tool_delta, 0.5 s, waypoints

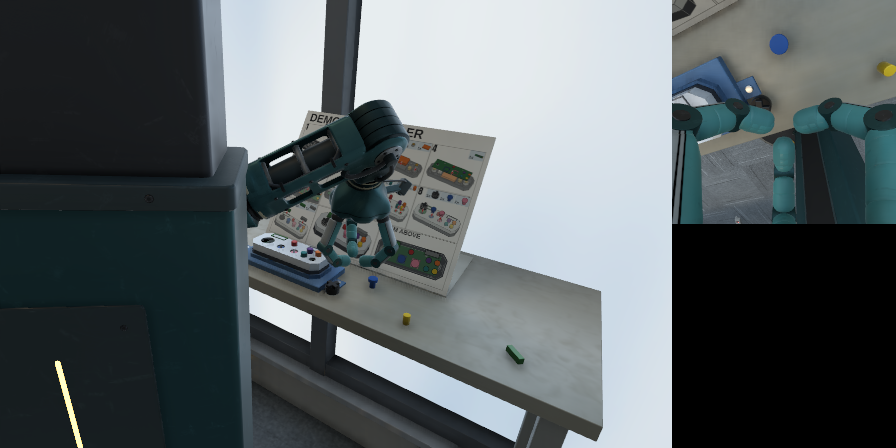R 48 308 575, 0 100 6, 9 6 -99, 19, tips 0 -18 136, 15 9 137, -15 9 136. Base. Camera 376, 2 38 92, 100 -6 0

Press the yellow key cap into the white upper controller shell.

R575570518504501514501t500500500i500500500m499500500
